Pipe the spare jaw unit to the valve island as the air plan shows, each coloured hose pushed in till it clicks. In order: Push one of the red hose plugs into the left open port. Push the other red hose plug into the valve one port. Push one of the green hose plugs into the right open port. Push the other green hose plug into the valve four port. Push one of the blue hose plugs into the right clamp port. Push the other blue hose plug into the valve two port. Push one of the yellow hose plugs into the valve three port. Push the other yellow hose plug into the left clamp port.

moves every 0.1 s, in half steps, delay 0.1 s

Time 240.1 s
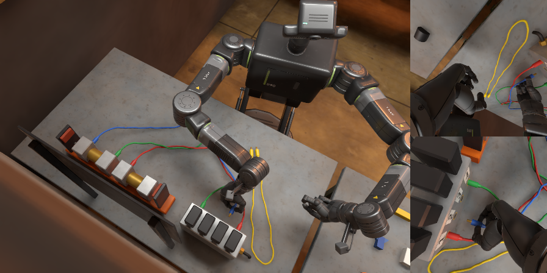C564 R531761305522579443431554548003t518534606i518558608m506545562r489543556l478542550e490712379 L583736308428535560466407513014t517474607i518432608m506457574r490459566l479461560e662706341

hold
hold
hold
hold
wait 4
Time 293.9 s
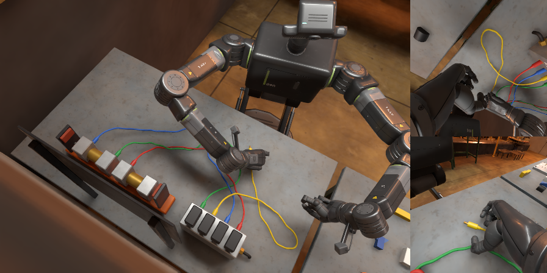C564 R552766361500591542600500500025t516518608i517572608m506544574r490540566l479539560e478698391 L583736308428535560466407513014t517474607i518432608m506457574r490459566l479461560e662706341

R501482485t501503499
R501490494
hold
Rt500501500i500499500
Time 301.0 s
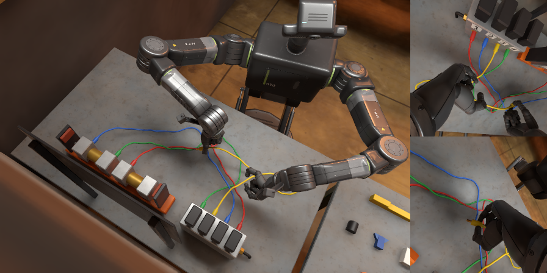C564 R504751357491585448509552585002t517534606i518558608m506545563r490543556l478542551e461690418 L539739327439548564498419559014t517474607i518432608m506457574r490459566l479461560e643707337

R460498497495462513500
R460498495497464515500
R460500495497464515500
R458500495500462516500e492502518
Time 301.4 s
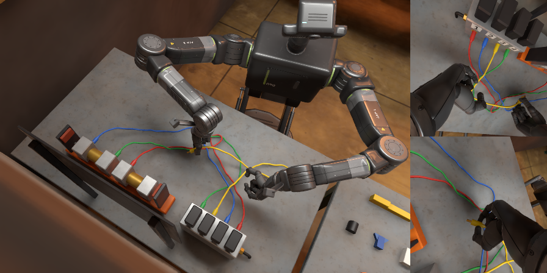C564 R495751356497583444481554582002t517534606i518558608m506545563r490543556l478542551e459692422 L539739327439548564498419559014t517474607i518432608m506457574r490459566l479461560e643707337

R458500495500462516500e494500518
R460496495500464516500
R460498495502464516500
R460498495504464518500
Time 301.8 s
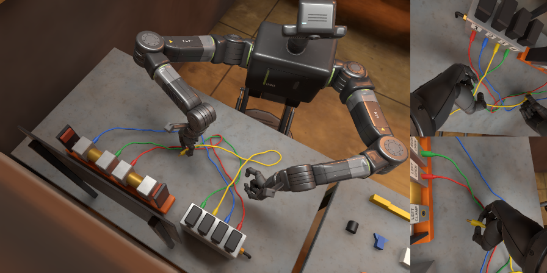C564 R486751355503583445454550573002t517534606i518558608m506545563r490543556l478542551e457693426 L539739327439548564498419559014t517474607i518432608m506457574r490459566l479461560e643707337

R459498493504464520500
R459498493506464519500
R459502491506466519500
R458510487506470517500
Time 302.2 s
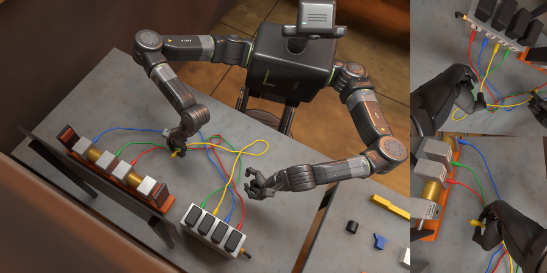C564 R478752353506586449431540560002t517534606i518558608m506545563r490543556l478542551e456694428 L539739327439548564498419559014t517474607i518432608m506457574r490459566l479461560e643707337

R462528476505478511500
R468544466504488507500
R475540463501496504500t502513493i503486491e507508470
R482524465t502515492i503484490e508502473
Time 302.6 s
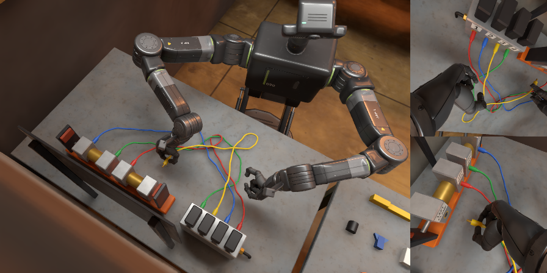C564 R470760347506588453423534554002t517534606i518558608m506545563r490543556l478542551e456697425 L539740327439548564498419559014t517474607i518432608m506457574r490459566l479461560e643707337

R489508478t502517490i504483488
R496502493t502517491
Rt501512494i502487492m500501499r500501499l500500499
Rt501510495i502489494
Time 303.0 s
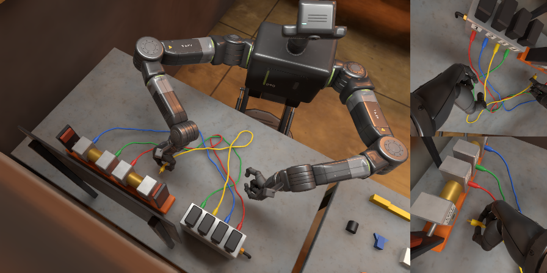C564 R469761344506588452423534554002t517534606i519557607m506545563r490543556l478542551e456697423 L539739327439548564498419559014t517474607i518432608m506457574r490459566l479461560e643707337

hold
Rl500500501
hold
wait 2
R502496500
